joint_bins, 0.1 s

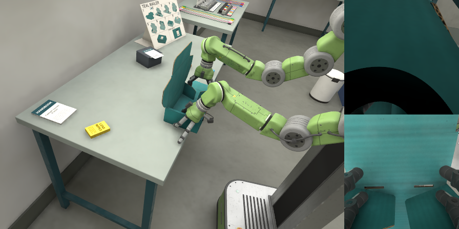R joints 12 8 31 66 54 -134 -128, 530 -275 837, 0 7 -100, -98 22 1, 98, tips 19 -57 147, 18 57 147, -18 56 147, -18 -56 147. L joints -28 10 20 67 12 -84 -40, 598 -19 808, 49 -2 -87, 6 100 1, 126, tips 18 101 131, 18 -102 129, -18 -12 141, -18 8 148. Torso joints 730. Base. Camera 597 739 1506, 4 -76 -65, -98 -17 13

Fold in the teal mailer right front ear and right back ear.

121 128 128 127 127 130 134 197 128 128 128 128 128 128 128 128 128 128 128 128 128 128 128 128 128 128 128 255 128 128 128 128 128 128 128 128 128 128 128 128 128 128 128 128
